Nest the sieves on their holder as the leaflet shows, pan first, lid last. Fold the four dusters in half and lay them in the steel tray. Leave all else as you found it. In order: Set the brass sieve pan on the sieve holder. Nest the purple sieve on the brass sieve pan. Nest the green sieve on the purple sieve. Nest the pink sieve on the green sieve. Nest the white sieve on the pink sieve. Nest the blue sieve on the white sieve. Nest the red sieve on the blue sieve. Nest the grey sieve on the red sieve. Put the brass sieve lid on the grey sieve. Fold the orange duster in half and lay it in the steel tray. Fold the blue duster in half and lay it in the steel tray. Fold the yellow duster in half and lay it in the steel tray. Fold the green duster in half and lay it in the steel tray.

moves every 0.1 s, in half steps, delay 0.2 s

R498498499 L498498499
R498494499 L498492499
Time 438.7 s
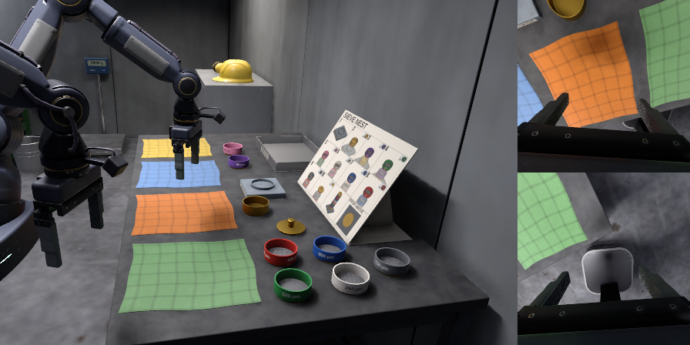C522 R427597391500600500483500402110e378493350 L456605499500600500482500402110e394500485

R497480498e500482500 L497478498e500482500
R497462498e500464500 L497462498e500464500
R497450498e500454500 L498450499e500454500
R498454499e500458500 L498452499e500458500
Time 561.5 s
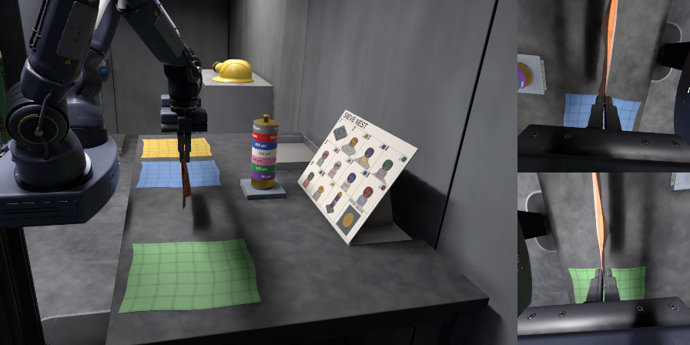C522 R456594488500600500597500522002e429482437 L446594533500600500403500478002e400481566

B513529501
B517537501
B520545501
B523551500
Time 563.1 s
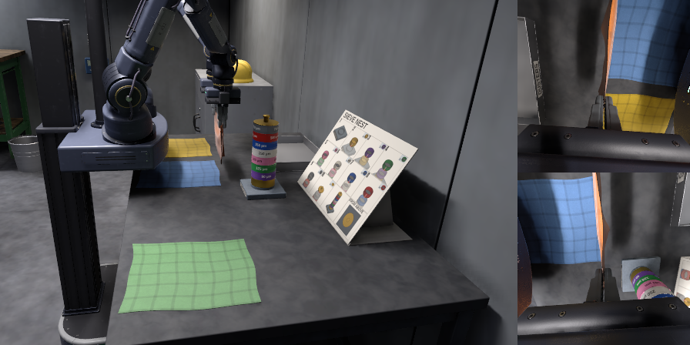C522 R474594578500600499597500523002e448482526 L463594623500600500403500477002e417481656

B509521500
B505511500
hold
hold
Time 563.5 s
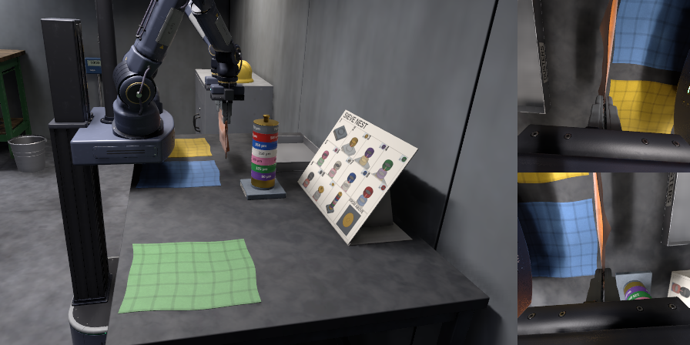C522 R476594588500600499597500523002e450482536 L465594633500600500403500477002e419481666

hold
hold
hold
hold
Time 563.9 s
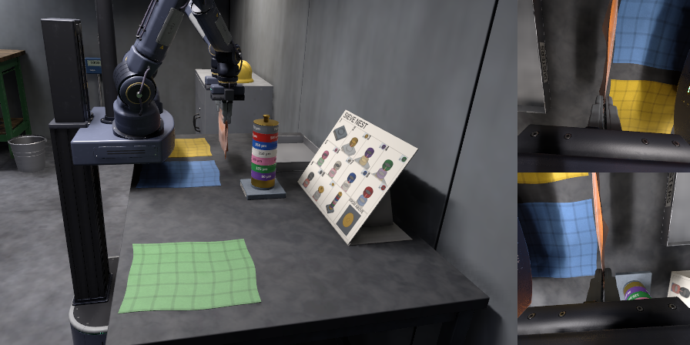C522 R476594588500600500597500523002e450482536 L465594633500600500403500477002e419481666

R503498503 L503498503
R513498507500500498500 L511498507500500498500
R522500513501500496500 L522500513501500496500
R527500516501500494500 L529500519501500494500
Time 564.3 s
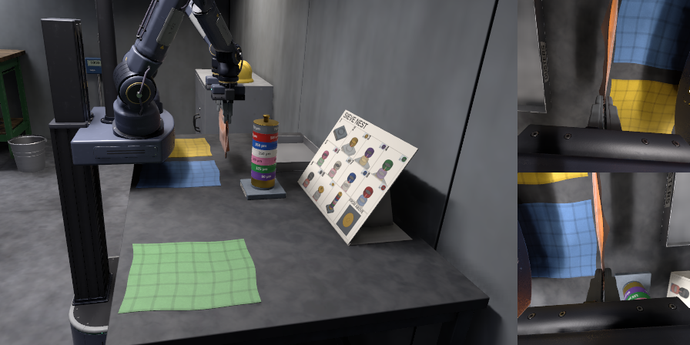C522 R477594588500600500597500523002e450482537 L467594634500600500403500477002e420481666

R536500522501500494500 L538498523501500494500
R545498527502500492500 L543498526502500492500
R554498533502500492500 L554500533502500492500
R560498536502500490500 L560500536502500490500
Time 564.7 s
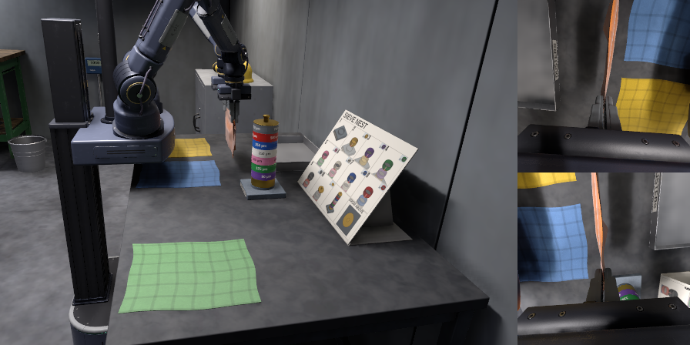C522 R485594593504600501597496523002e454484540 L474594638504600501403504477002e422482667

R563500537502500490500 L563498539502500490500
R563500537503500488500 L563498539503500488500
R561498536503500488500 L563498537502500490500
R561498538503500488500 L563498537502500490500
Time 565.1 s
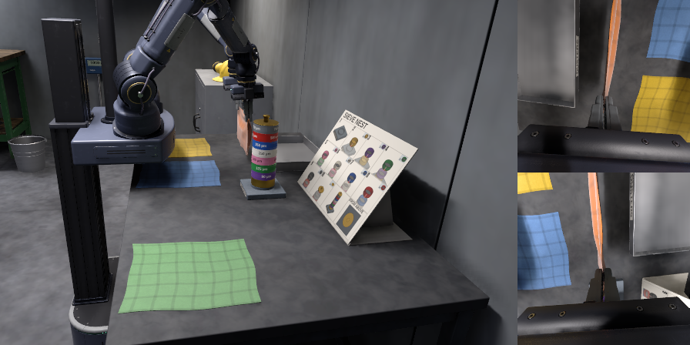C522 R498594601510599502597489523002e460488546 L487594646511599502403511477002e426485669

R563498537502502490500 L561498536502502490500
R563498537502502490500 L561498538505500489500
R564498535502500490500 L563498537505500489500
R562500533503500488500 L564500533502500490500
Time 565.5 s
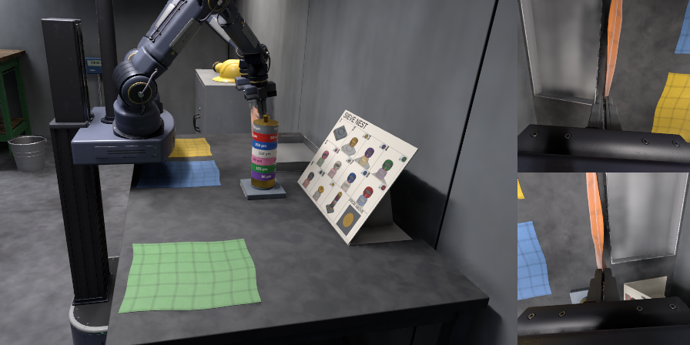C522 R511594609517598503596482522002e465492552 L501594654517598504404518478002e431489670

R567502532503500488500 L567502532502500490500
R567502530502500490500 L567502530502500490500
R568504526504500491500 L568504526503500488500
R567506521504500491500 L569506522503500488500
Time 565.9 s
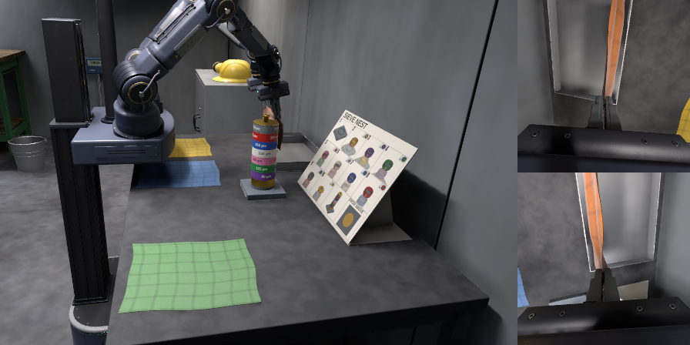C522 R525594616524597505594476522002e470498558 L515594661524597506405524478002e437494672

R570508518503500488500 L569508520502500490500
R570510516503500488500 L570510518502500490500
R570514516503500488500 L568514515502500490500
R569516514502500490500 L569516514503500488500
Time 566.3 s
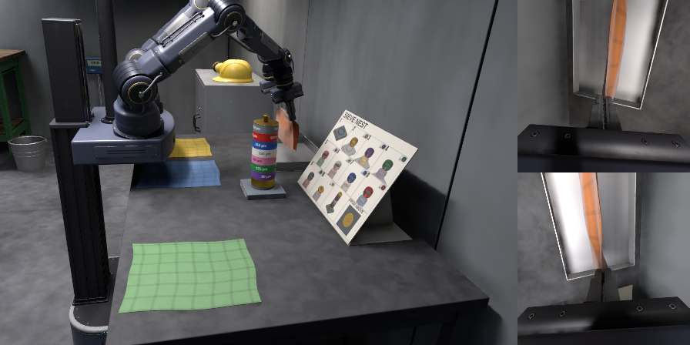C522 R540596620531595507593469521002e475506563 L530596666530595507407531478002e445501672

R567520513502502490500 L567520513503502488500
R563522512502500490500 L563522512502502490500
R557524513502500490500 L557522513502500490500
R549522511502500490500 L549522511502500492500
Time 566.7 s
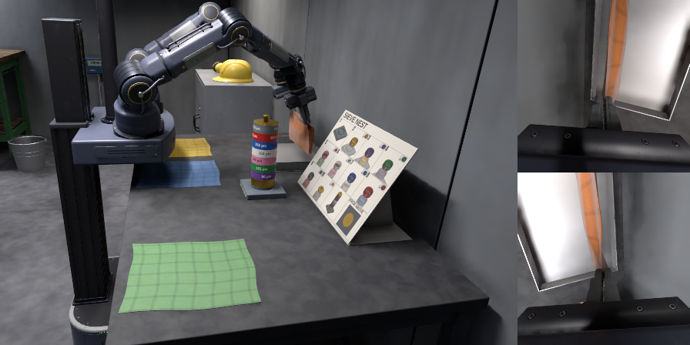C522 R555601624537593508590463521002e481516568 L545601669537593508409537480002e453511671

R541520507502500492500 L541520509502500492500
R532516505501500494500 L532516505501500494500
R524512503 L524512503501500494500
R516508504501500496500 L516508504
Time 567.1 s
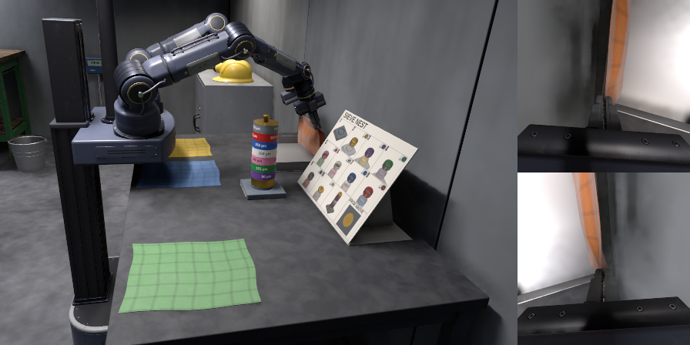C522 R564606626541591509589458520002e484525572 L554606671541591509411542480002e458519670

R506504501
L500498500
hold
hold
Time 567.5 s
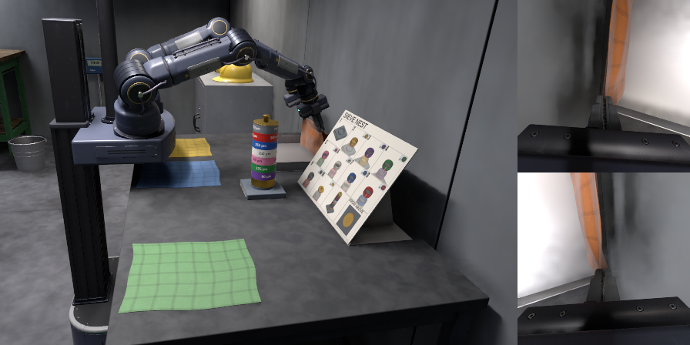C522 R566607626542590509588457520002e484528573 L556607671542590509412543480002e459522670

hold
hold
hold
L497498497
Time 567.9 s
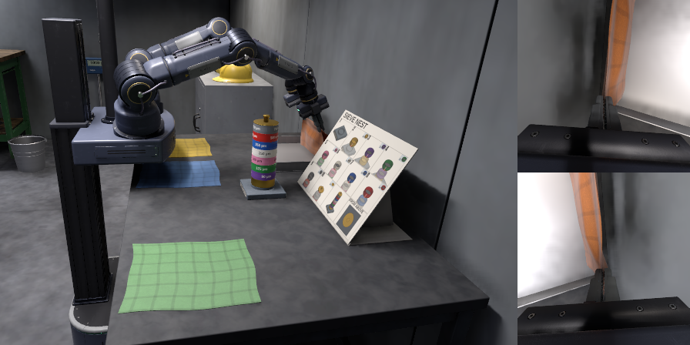C522 R566607626542590509588457520002e484528573 L556607671542590509412543480002e459522670

hold
hold
hold
hold
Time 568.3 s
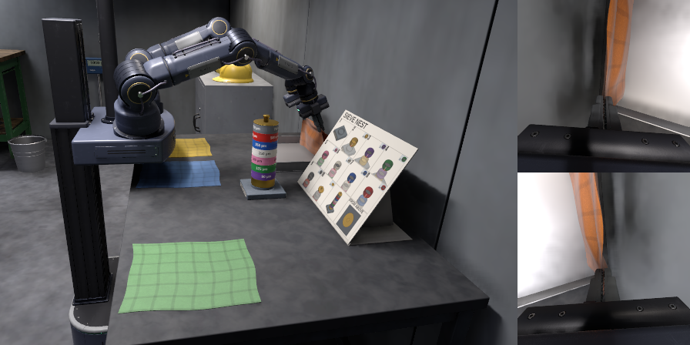C522 R566607626542590509588457520002e484528573 L556607671542590509412543480002e459521670

hold
hold
hold
hold
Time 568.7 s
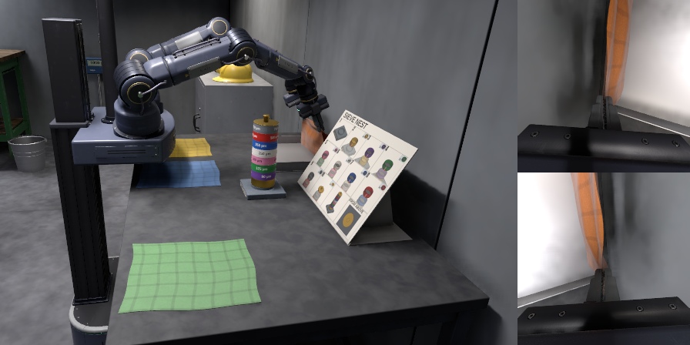C522 R566607626542590509588457520002e484528573 L556607671542590509412543480002e459521670

R496500499 L494502499
R492504498 L492506498
R487510495 L488510497
R483514494 L484512496
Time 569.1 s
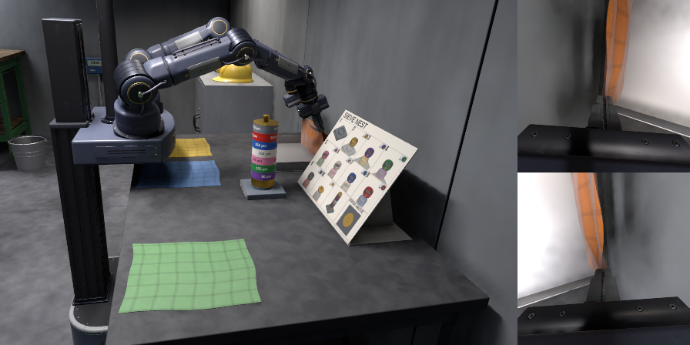C522 R566607626542590509588457520002e484528573 L555608671542590509412543480002e459521670

R481516494500500502500 L481516494
R477518495 L477518493500500502500
R475520494 L475520494
R475522494500500502500 L475520494502500502500
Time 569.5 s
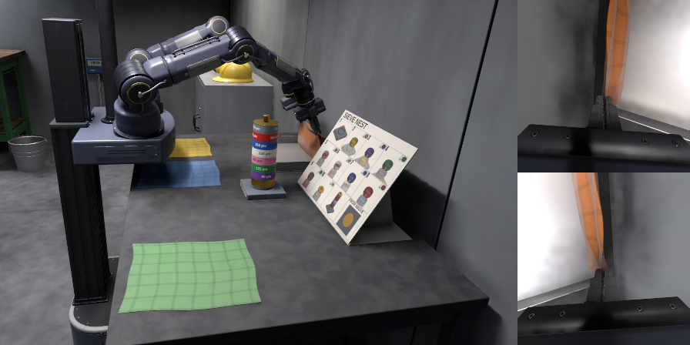C522 R562611625541591509588458520002e484526572 L552611670542590509412543480002e459520670

R475520494 L475520494502500502500
R475520492 L475520492
R473520492502500502500 L475520494500500502500
R473520494 L475520494
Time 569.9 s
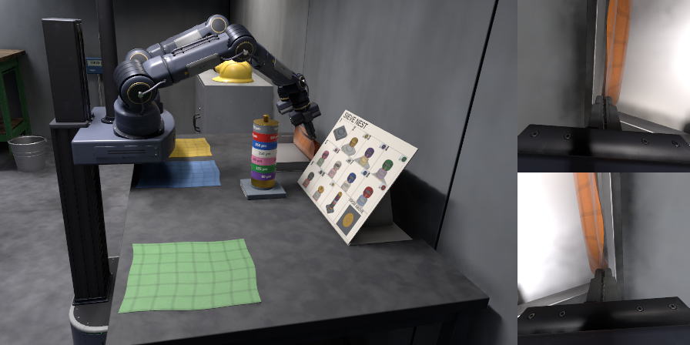C522 R557616624541591509589459520002e483524572 L547616669540591509411541480002e458519670

R475520494500500502500 L475520494500500502500
R475518494 L475518494
R477518495500500502500 L477516495
R480514496 L481514494500500502500
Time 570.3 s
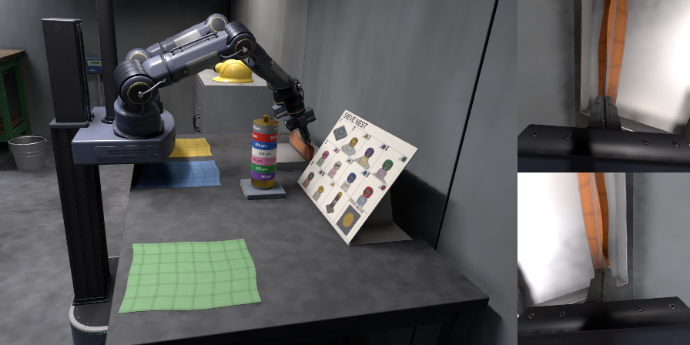C522 R552620623539592509589460520002e483523572 L542620668539592509411540480002e458518669

R486510497 L484510496
R488506497 L488508497
hold
hold
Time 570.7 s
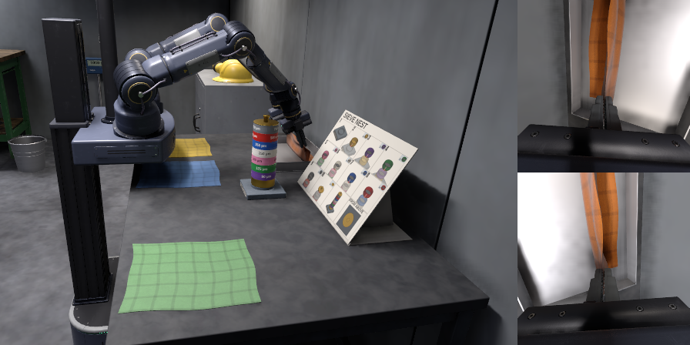C522 R549623623538592509590461520002e482522572 L539623667538592509410539480002e458517669

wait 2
L496498499
R496500499 L496500499
R494502499 L494502499
R491506496 L491506496
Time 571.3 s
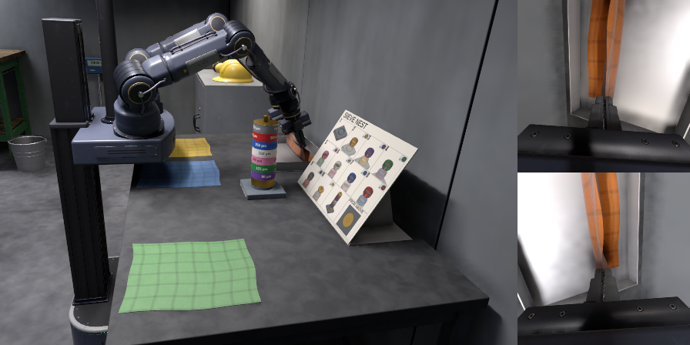C522 R549623622538592509590461520002e482522572 L539623667538592509410539480002e458517669

R489510495500500502500 L487510495
R484514496 L484512496
R480518496 L482516496
R479520495 L479520495
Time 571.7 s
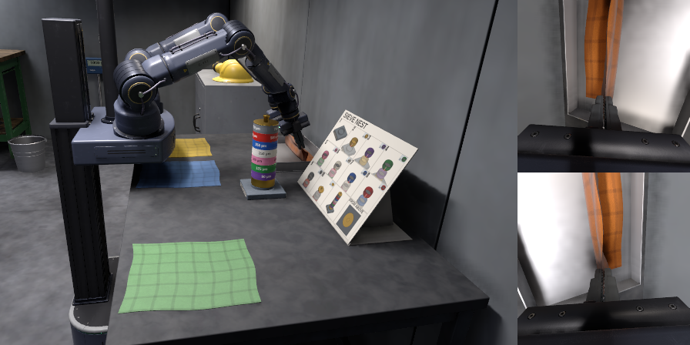C522 R548625622538592509590461520002e482522573 L537625667538592509410539480002e458517668

R479520495 L477520493500500502500
R477520493 L477520493
R477520495500500502500 L479518495
R477518495 L477520495
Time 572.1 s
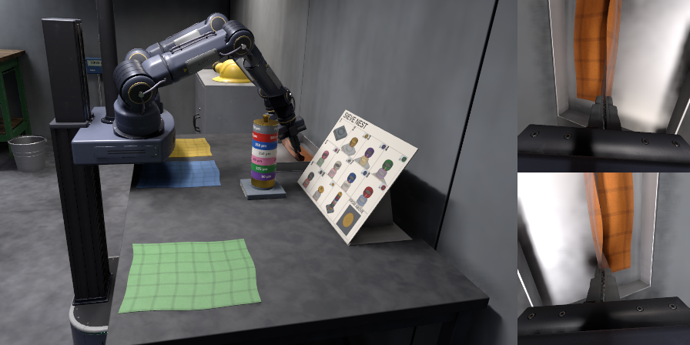C522 R544630621538592509590462520002e481522574 L533629666537592509410538480002e458517667

R477518495 L477518495
R475518492 L475518494
R475518494e501506504 L477518495
R479516495e501506504 L477516495500500502500
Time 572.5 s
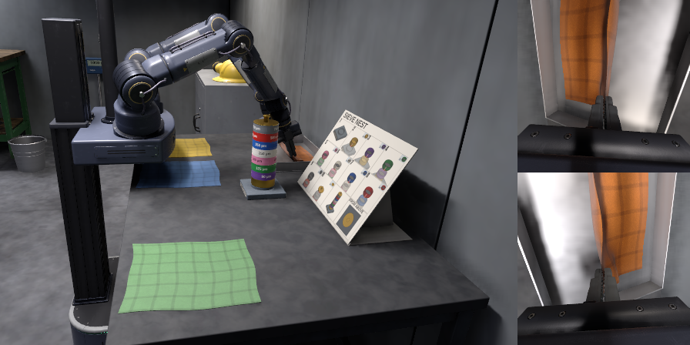C522 R539634620537593508590463520002e480522576 L529634665537592508410538480002e459517664

R480514496500500502500e498504508 L479514495
R482510496e498502508 L483510494
R486506497 L487508495
R493504496
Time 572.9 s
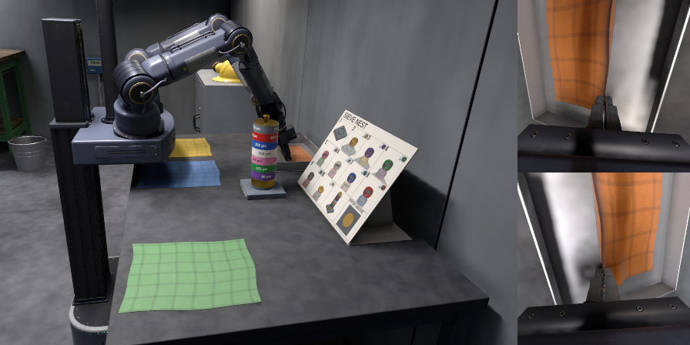C522 R535637619536593508591463520002e480522578 L524637664536593508409537480002e460517662

L496500499
hold
hold
R498498500500500500522 L498498500500500500522
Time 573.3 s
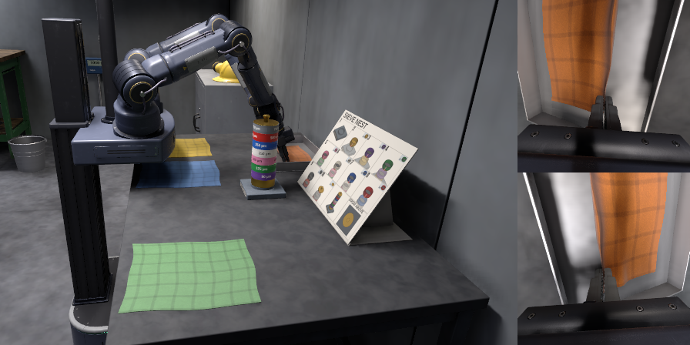C522 R534638619536593508591463520002e480522578 L523638664536593508409537480002e460517661

hold
hold
hold
hold
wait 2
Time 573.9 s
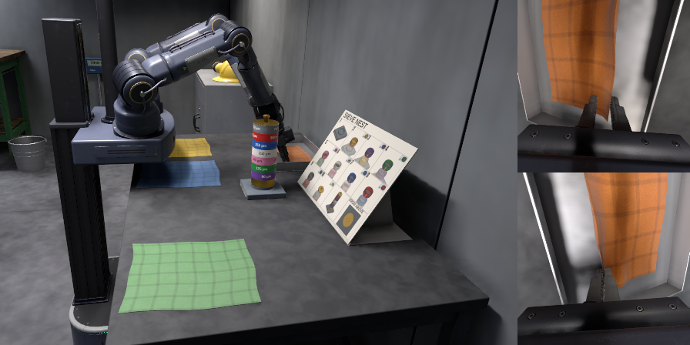C522 R534638619536593508591463520002e480522578 L523638664536593508409537480024e460517661

hold
hold
hold
hold
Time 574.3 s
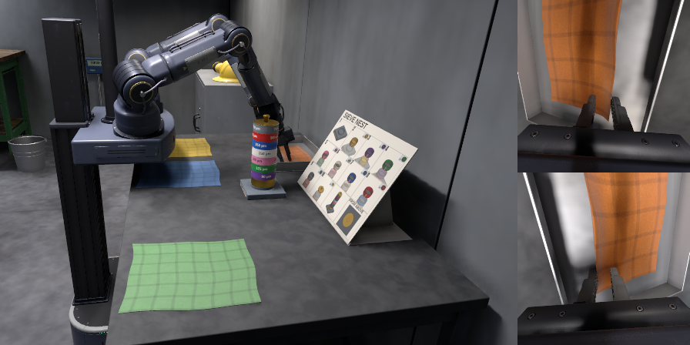C522 R534638619536593508591463520024e480522578 L523638664536593508409537480024e460517661

hold
R495490497 L494492499
R491482496 L490484498
R484472496 L485472495
R480466496 L481466494
R477456495 L479456495
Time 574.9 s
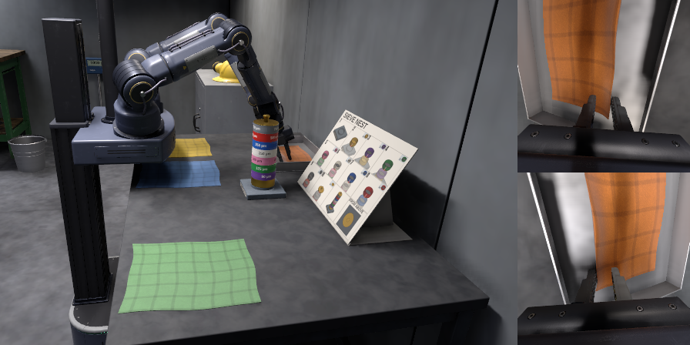C522 R533636618536593508591463520024e478519578 L522636664536593508409537479024e458514661

R473450494 L473448494
R469438493499500504500 L467438492499500504500
R463434492498500508525 L463434490498500508525
R453438489497500512500 L453440489497500512500
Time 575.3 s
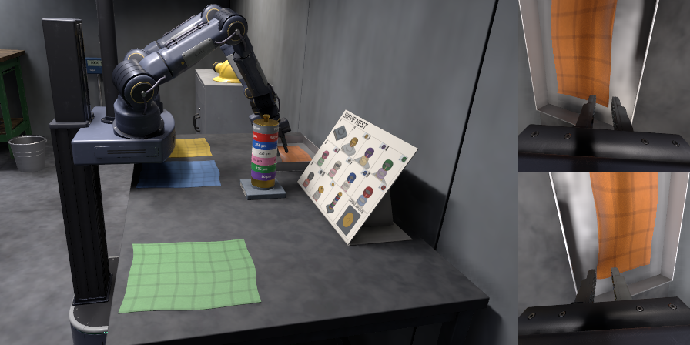C522 R528627617536593508591464520024e474509574 L517627662536593508409537480024e452505662

R439448488497500514500 L440448486497500514500
R428468484497500514500 L428468484497500514500
R422482482497500514500 L422484482497500514500
R418490481496500516500 L418492481496500516500
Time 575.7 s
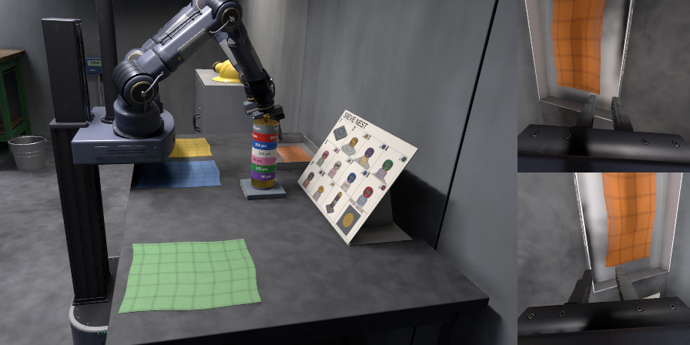C522 R517615615528596506593471521049e470500567 L507615660528596506407529479037e442496666

R416494481496500516500 L418492481496500516500
R416498481497500514500 L416496481496500516500
R416502481497500514500 L416502481496500516500
R418508481497500514500 L420510482497500514500
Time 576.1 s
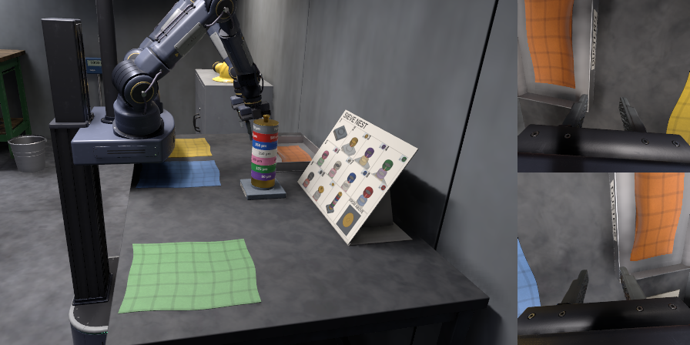C522 R500613611518598504596482521049e466495564 L490613656518598504404519478049e436491667

R420514482496500516500 L420514480497500514500
R430516484497500514500 L428516482497500514500
R436516485497500512500 L436516485497500512500
R447514488498500510500 L447514490498500510500
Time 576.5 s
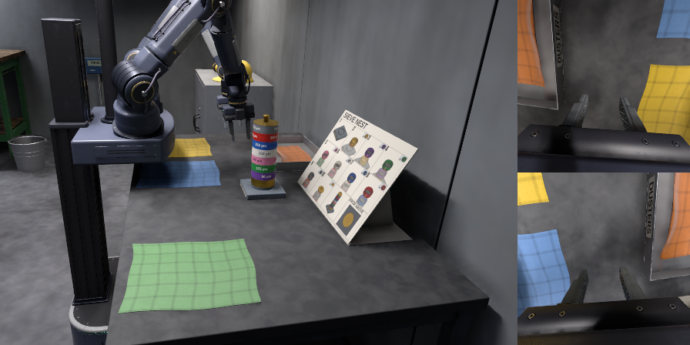C522 R484615608508600502597492522049e464493563 L474615652508600502403509478049e433489667

R457512490498500508500 L457510490498500508500
R467508492499500506500 L467508492499500506500
R477504495499500504500 L477506495499500504500
R487502495 L486502497
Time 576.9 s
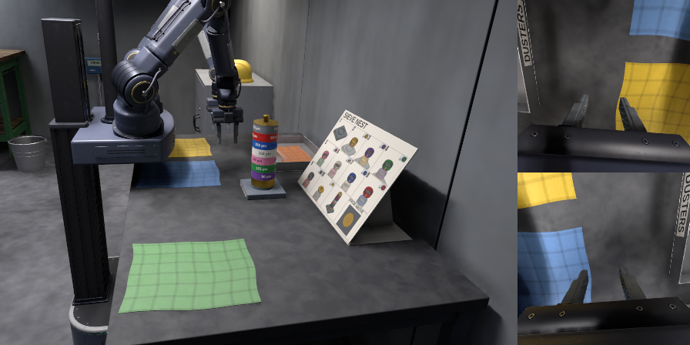C522 R474618605502600500598498522049e463493565 L464618650502600500402502478049e433489667

hold
hold
hold
hold
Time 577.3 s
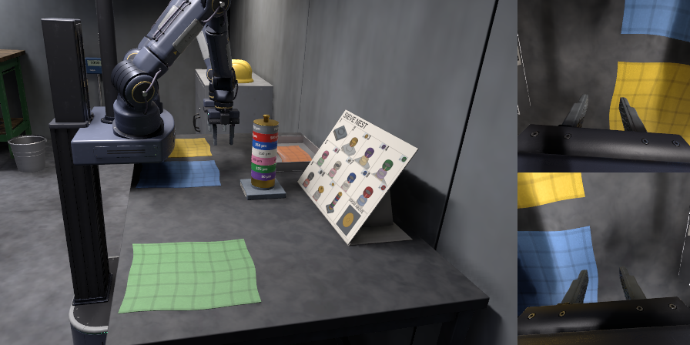C522 R472619605500600500598500522049e463493565 L461619650501600500402500478049e433489667

hold
B495495500
B485487500
B474477499
L494496492 B465469499
B459463499
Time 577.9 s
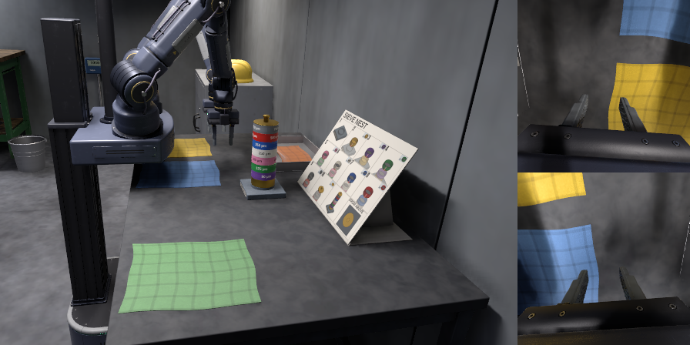C522 R469619601500600500598500522049e459493558 L459619646500600499402500478049e429489660

B454459499
B453458499
R500500502 B453458499
B459463499
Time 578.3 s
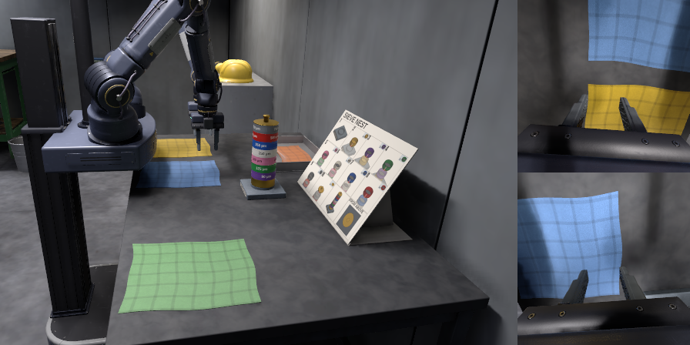C522 R455619581500600500598500521049e445493538 L445619626501600500402501478049e415489640

B465469499
B473476499
B484486499
hold
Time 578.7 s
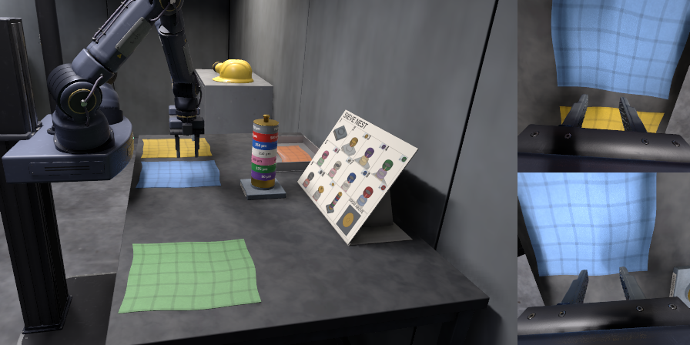C522 R442619562500600500598500521049e433494521 L432619607501600500402501479049e404489623

hold
hold
hold
hold
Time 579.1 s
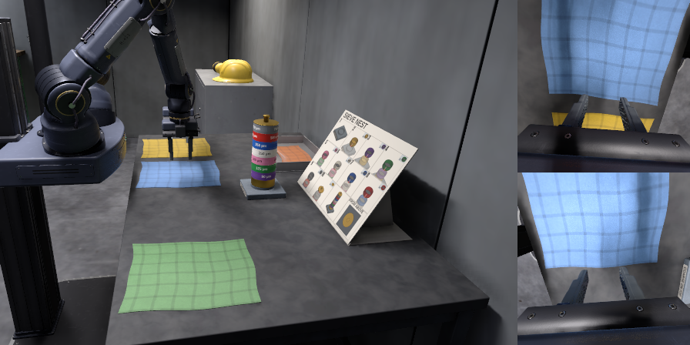C522 R440619560500600500598500521049e432494520 L431619605500600500402500479049e403489622

R495512497 L497512497
R494530499500502500500 L498530500500502500500
R490548498 L496548499
R488560497500502500500 L496560499500504500500
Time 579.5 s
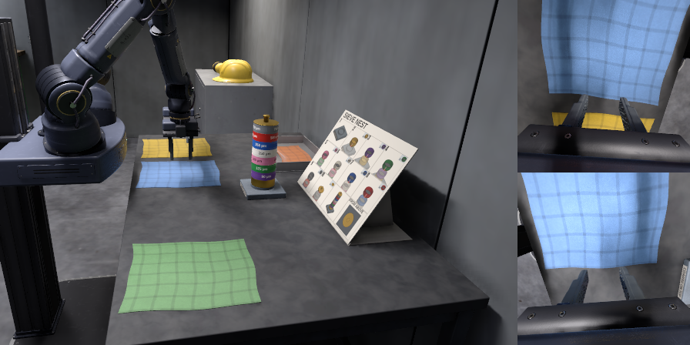C522 R440621560501600500598500521049e432495522 L430621605500600500402500479049e405491621

R488566497500502500500 L496564499
R492564498502504500500 L496564499500504500500
R496552499 L496552499
R498538500 L498536498
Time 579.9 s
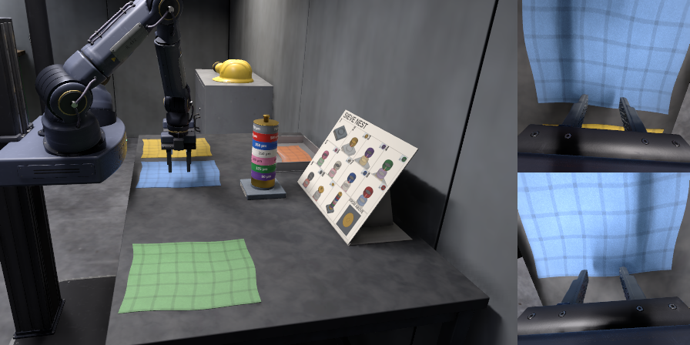C522 R438633560500600500598500519049e435503533 L430633605500600500402500481049e417500615

R498520500 L498518498
L498506500
hold
L498498500
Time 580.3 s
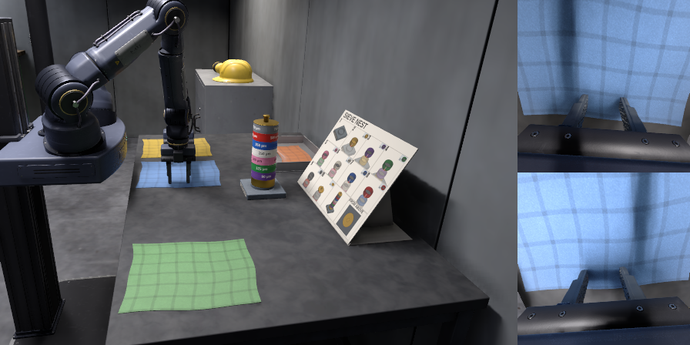C522 R438640560500600500598500518049e436507537 L430640605500600500402500482049e421504611

hold
R498502500 L498500498
L498502500
R498504498 L498504500
R498504498 L498504500
R498504500 L498504498
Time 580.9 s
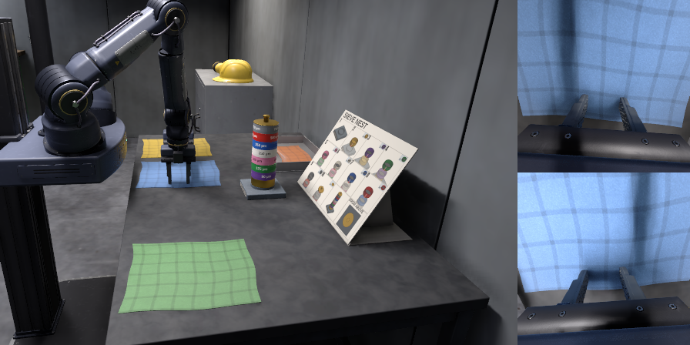C522 R438641560500600501598500518049e436507538 L430641605500600500402500482049e422505611

R498506500 L498504498
R498504500
R498504500500502500492 L498504498500500500492
hold
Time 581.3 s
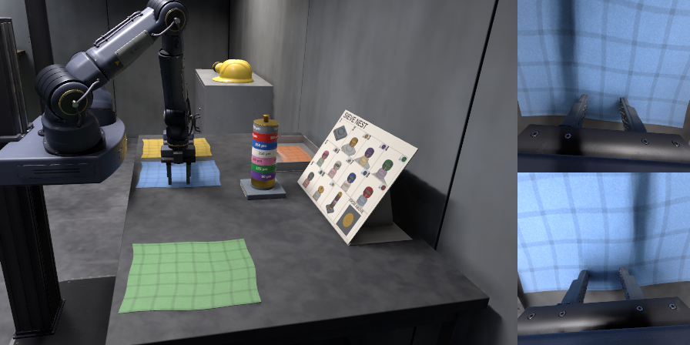C522 R438641560500600500598500518049e436507538 L430641605500600500402500482049e422505610

hold
hold
R498502500 L498502498
R498502500500500500492 L500502500500500500492
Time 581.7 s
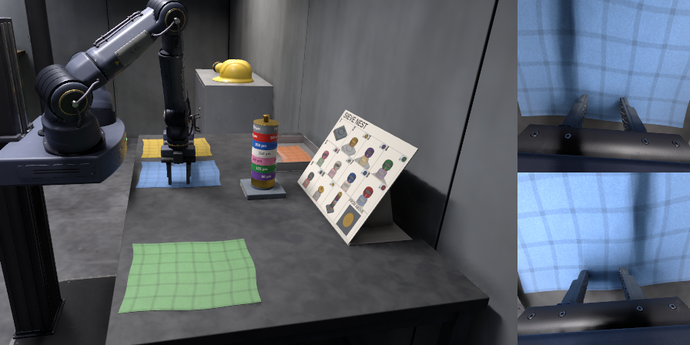C522 R438641560500600500598500518042e436507538 L429641605500600500402500482043e422505610

hold
R498504498500500498492 L498504500500500500492
hold
R498504498500500500492 L498502500500500500492
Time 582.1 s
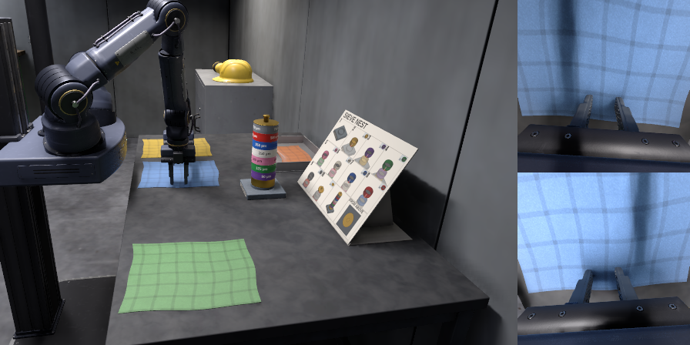C522 R438641560500600500598500517028e436507538 L430641605500600500402500482029e422505610

hold
R502504500500500500492 L498504500500500500492
hold
R500504500500500500494 L494504499500502500494
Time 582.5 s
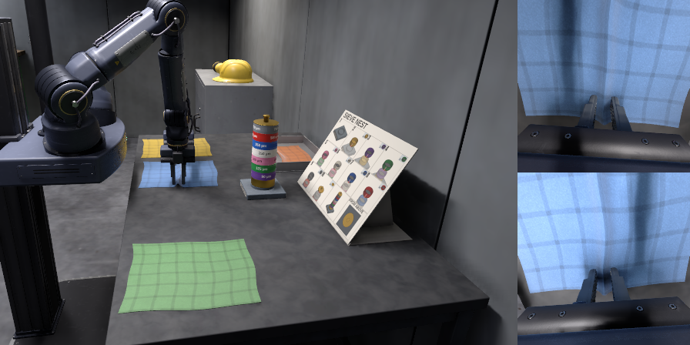C522 R438641560500600500598500517014e436507538 L430641605500600500402500482014e422505610

hold
R498502498500500498497 L494504499500500502497
hold
R498504498500498500497
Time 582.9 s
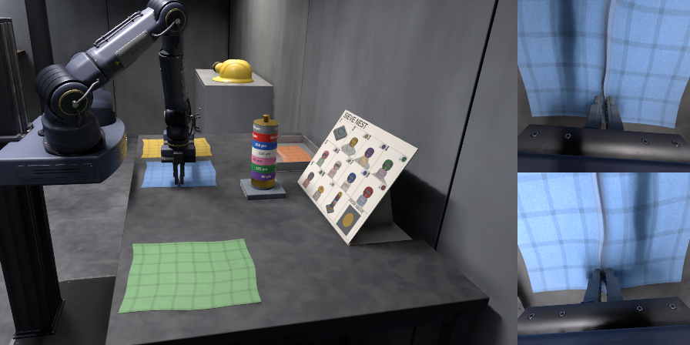C522 R438641560500600500599500517003e436507538 L430641605501600500402501482002e422505610

hold
R498504498500500500500 L496504499502500500497
hold
hold
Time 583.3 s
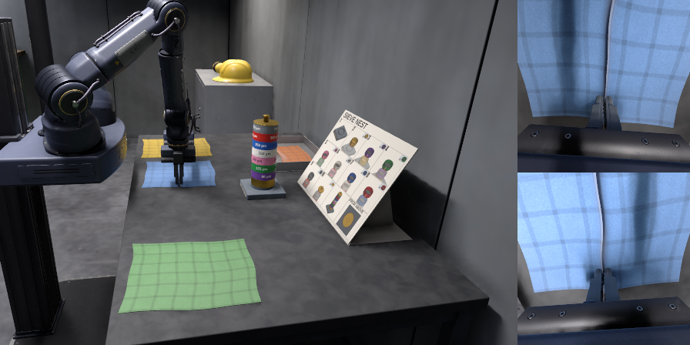C522 R438641560500600500598500518002e436507538 L430641605500600500402500482002e422505610

hold
hold
R498496498 L496494499
R498484498 L496484499
R498470500 L498470500
